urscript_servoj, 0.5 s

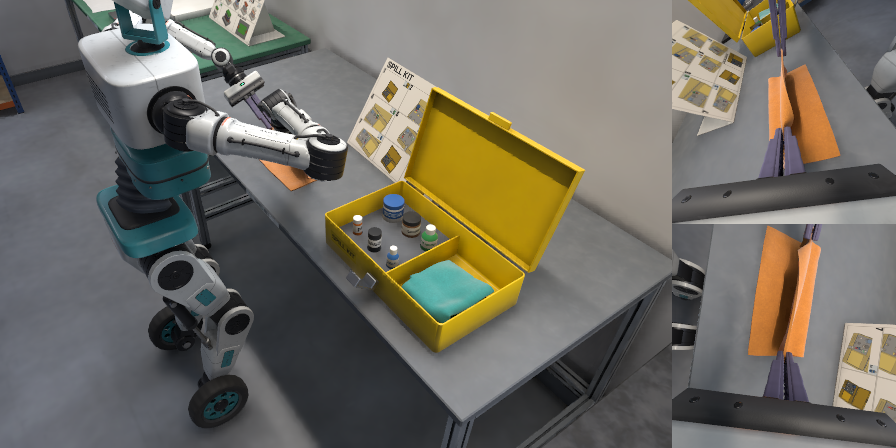R joints 79 50 -93 134 56 -73 -4, 403 -115 86, 36 20 -91, 93 -1 37, 3. L joints 87 67 -114 114 119 -26 -81, 432 136 75, 22 -72 -66, -95 1 -33, 4. Torso joints 361. Base. Camera -256 -1285 994, 42 63 -65, 83 -56 -1
servoj([1.3807, 0.8649, -1.6231, 2.3303, 0.9820, -1.2768, -0.0615]) # right
rq_move(249) # right
servoj([1.5151, 1.1731, -1.9845, 1.9973, 2.0832, -0.4560, -1.4059]) # left
rq_move(247) # left
set_torso([0.361])
set_base([0.000, 0.000, 0.0000])

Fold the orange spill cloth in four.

servoj([1.2417, 0.8666, -1.7147, 2.3859, 0.7096, -1.2623, 0.0463]) # right
rq_move(251) # right
servoj([1.4185, 1.1905, -2.0297, 2.0252, 2.0522, -0.3147, -1.5135]) # left
rq_move(255) # left
set_torso([0.362])
set_base([0.000, 0.000, 0.0004])
